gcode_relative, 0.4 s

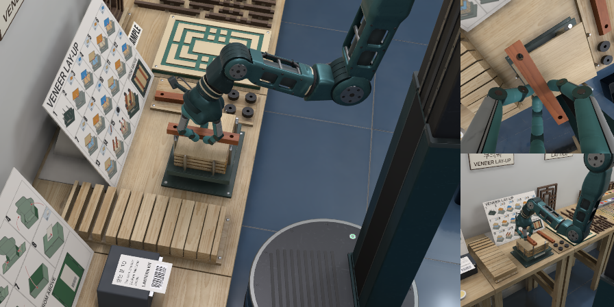R 441 27 149, -1 -9 -100, -94 -34 4, 21, tips 0 -14 150, 25 14 153, -12 7 150. Base. Camera 479 1251 1487, -6 -66 -75, -100 1 7

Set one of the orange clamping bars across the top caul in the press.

G91 G1 X-0.5 Y0.0 Z-7.2 A0.0 B0.0 C-0.5 S6.4
